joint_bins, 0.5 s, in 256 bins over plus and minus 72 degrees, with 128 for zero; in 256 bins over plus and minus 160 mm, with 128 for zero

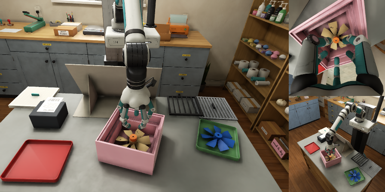R joints -1 51 74 1 55 12, 716 20 149, 0 1 -100, 98 -19 0, 58, tips 0 -37 147, 35 -11 147, 22 30 147, -22 30 147, -35 -12 147. Torso joints 804. Base. Camera 1216 -33 599, -82 13 -56, 13 99 5

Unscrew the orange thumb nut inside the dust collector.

129 138 125 127 121 149 94 128 128 128 128 128 128 128 128 128 128 128 128 128 128 128 128 128 128 128
